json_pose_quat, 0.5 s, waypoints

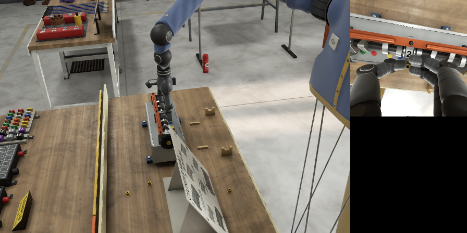R 698 -444 171, 0 -1 -100, 6 -100 1, 4, tips 0 -16 159, 15 9 160, -15 12 160. Base. Camera 873 1090 1081, -12 -84 -52, -98 17 -5
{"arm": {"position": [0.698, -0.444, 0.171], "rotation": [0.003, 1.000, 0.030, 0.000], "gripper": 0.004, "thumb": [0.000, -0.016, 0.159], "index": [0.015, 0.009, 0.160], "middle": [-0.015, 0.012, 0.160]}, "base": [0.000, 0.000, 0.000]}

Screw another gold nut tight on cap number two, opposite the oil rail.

{"arm": {"position": [0.694, -0.451, 0.171], "rotation": [0.002, 0.901, -0.435, 0.001], "gripper": 0.000, "thumb": [0.000, -0.009, 0.155], "index": [0.015, 0.006, 0.157], "middle": [-0.015, 0.007, 0.158]}}
